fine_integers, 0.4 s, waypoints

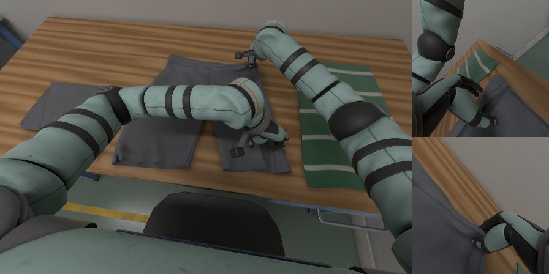R 686 -78 828, 0 0 -100, 100 5 0, 0, tips 15 36 103, 18 49 105, 4 48 105. L 341 -115 875, 0 0 -100, -14 99 0, 54, tips 13 -6 105, 18 -73 105, 3 -73 105. Base. Head 8 55. Camera 152 10 1301, 41 8 -91, 14 -99 -3
68612,-7786,82775,21661,22748,14,0,1483,3615,10264,1808,4916,10509,414,4760,10459,34076,-11463,87492,-2179,31310,-44,5437,1274,-582,10458,1779,-7279,10550,317,-7279,10523,0,0,0,1404,9616

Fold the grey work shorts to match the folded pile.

68619,-7735,82776,21556,22826,18,0,1649,6139,8844,1693,3031,9578,426,3888,10040,33788,-13018,86992,-2197,31312,2,4420,1274,-1582,10458,1780,-6679,10550,317,-6979,10523,81,3,0,1411,9614
